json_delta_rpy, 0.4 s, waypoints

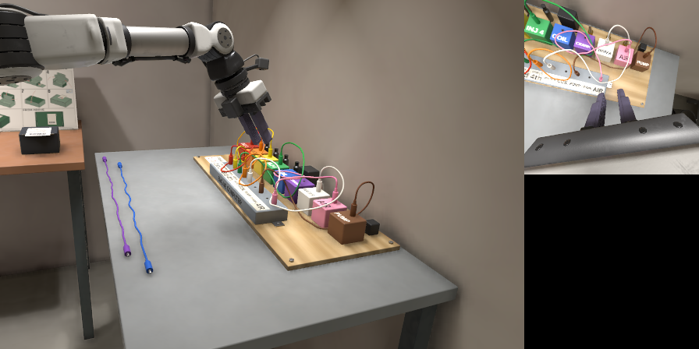R 870 55 222, 48 14 -87, 70 -65 28, 21. Base. Camera 839 -816 443, 4 94 -33, 100 -2 6

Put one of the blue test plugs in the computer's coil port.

{"arm": {"position": {"x": -73.3, "y": -67.3, "z": -9.0}, "rotation": {"roll": -19.3, "pitch": 11.1, "yaw": 13.3}}}
